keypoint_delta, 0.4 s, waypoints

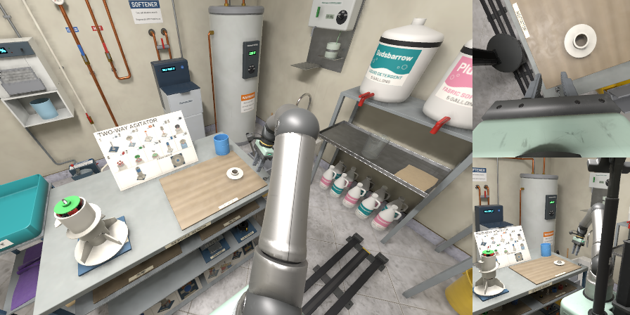R 98 615 663, -29 95 -15, -28 7 96, 38. Base. Camera 736, 0 65 76, 100 0 0

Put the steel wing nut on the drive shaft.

R558570534519502497509503494
